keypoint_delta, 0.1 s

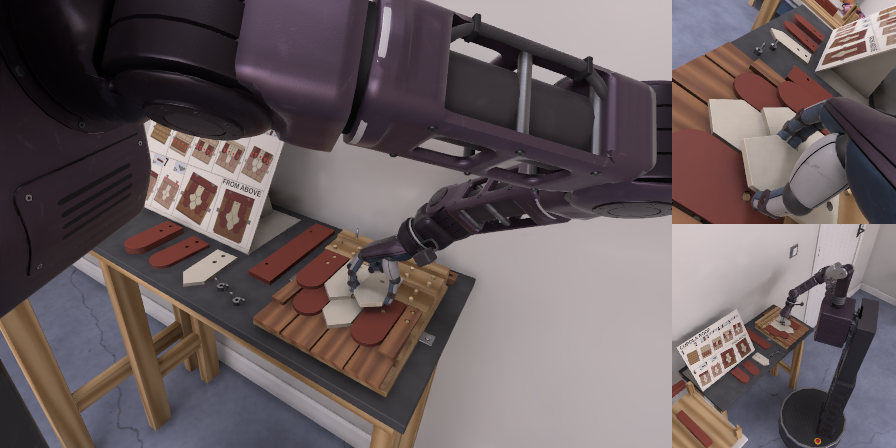R 88 417 499, -5 99 -10, -85 1 53, 51, tips 13 8 105, 20 71 106, 5 71 105, -9 36 47, -18 35 42. Base. Camera 475, 3 50 87, 100 -6 0

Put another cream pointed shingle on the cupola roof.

R499501500488500508513500492t500512500i499494500m500494499r500500500l500500500 B500500500
